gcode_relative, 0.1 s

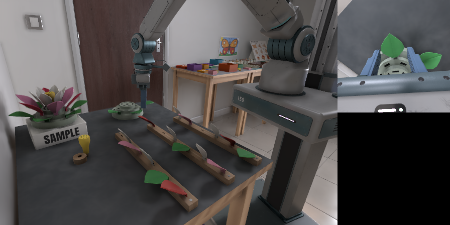R 520 -224 829, 2 0 -100, 28 96 0, 51. Base. Camera 700 497 1080, -35 -86 -37, -93 36 2

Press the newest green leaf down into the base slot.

G91 G1 X2.9 Y-0.7 Z1.0 A-0.7 B-2.9 C0.3 S51.3
